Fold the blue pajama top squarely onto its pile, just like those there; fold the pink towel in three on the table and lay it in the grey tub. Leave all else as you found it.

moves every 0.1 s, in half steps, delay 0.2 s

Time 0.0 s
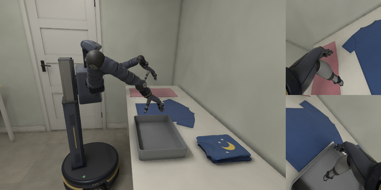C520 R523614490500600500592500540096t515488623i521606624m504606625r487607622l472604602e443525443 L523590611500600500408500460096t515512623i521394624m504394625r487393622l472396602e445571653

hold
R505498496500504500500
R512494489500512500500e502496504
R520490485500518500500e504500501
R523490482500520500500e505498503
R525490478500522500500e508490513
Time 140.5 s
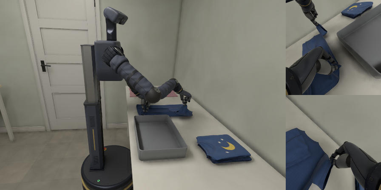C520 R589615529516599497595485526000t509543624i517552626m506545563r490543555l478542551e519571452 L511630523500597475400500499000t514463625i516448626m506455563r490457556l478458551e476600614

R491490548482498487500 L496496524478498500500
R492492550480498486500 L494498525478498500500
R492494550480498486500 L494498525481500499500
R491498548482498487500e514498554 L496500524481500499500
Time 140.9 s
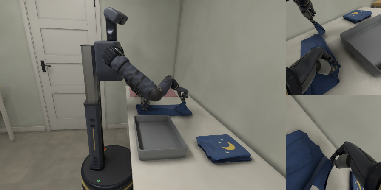C520 R588612538526595484593480530000t509543624i517552626m506545563r490543555l478542551e523572463 L511629527501592460400500498000t514463625i516448626m506455563r490457556l478458551e471598625

R491504545484498489500e511498551 L497502522478498500500
R493506544485498487500e508500552 L497504522481498499500
R492510543485498487500 L495504521481500499500
R493512541485498487500 L495506521481500499500
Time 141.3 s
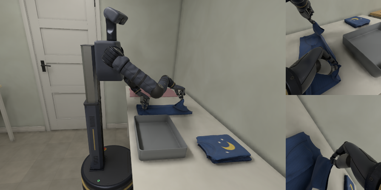C520 R587612548534590473591476534000t509543624i517552626m506545563r490543555l478542551e525572475 L510629532501585448400500498000t514463625i516448626m506455563r490457556l478458551e465595635

R493516539486498488500 L497506522483498500500
R492518536488500489500 L496508519486498500500
R494520533490500490500 L496508517486500500500e482484526
R495522531490500490500 L497510515486500500500
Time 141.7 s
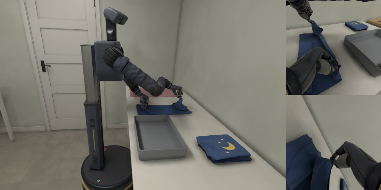C520 R586615556542583464588472538000t509543624i517552626m506545563r490543555l478542551e524574485 L509630536502578437400500497000t514463625i516448626m506455563r490457556l478458551e459592642

R495526528490500490500 L500510514488500499500
R494526525491500491500 L498510513488498499500
R496526524493500493500 L496510512490498500500
R497528522493498493500 L496512509491500499500
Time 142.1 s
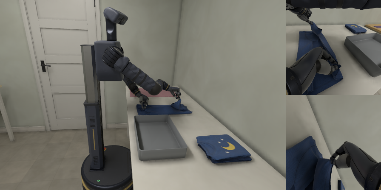C520 R585620562548577458586469540000t509543624i517552626m506545563r490543555l478542551e522575495 L509632538502572430400500497000t514463625i516448626m506455563r490457556l478458551e455589646

R496530519495498494500 L499512509491500499500
R497530515496500495500 L497512508493500500500
R498528513496500495500 L498512506496500499500
R498530510496500495500 L498512506496500499500t505466484
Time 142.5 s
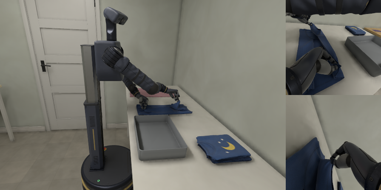C520 R584626566551573455585467542000t509543624i517552626m506545563r490543555l478542551e519577502 L508634540503567426400500497000t514463625i516448626m506455563r490457556l478458551e451589648

R499528509 L499512504496500499500
R497526508498500499500 L499510504
R498522506498500499500 L500508503497500500500
R499520504498500499500 L500508503
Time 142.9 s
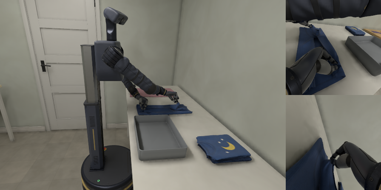C520 R584632568553571453584466542000t509543624i517552626m506545563r490543555l478542551e516579507 L508637541503565424400500497000t514463625i516448626m506455563r490457556l478458551e448589648

R499512504
hold
L498500499
hold
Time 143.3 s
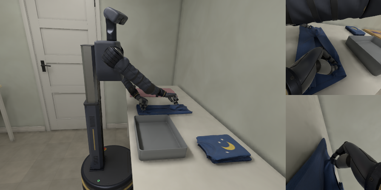C520 R584635569553570453584466543000t509543624i517552626m506545563r490543555l478542551e514579509 L508638542503565424400500497000t514463625i516448626m506455563r490457556l478458551e448589648

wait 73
R500500497498502499500 L500500497497500500500
R502498494 L499500494496500499500
R502498494498502499500 L497498493496500499500
R503496495497502500500 L497498491494500498500
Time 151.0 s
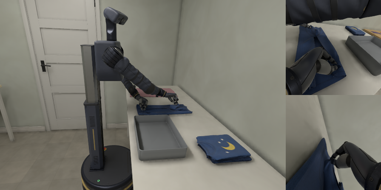C520 R584635569553570452584466542000t509543624i517552626m506545563r490543555l478542551e514579509 L508638541502564423400500497000t513463625i516448626m506455563r490457556l478458551e447589647

R502498494497502500500e506492502 L498498489493498500500
R503498492497504500500 L497500491493498500500
R503498492 L499498492493500500500
R502496494 L499498492
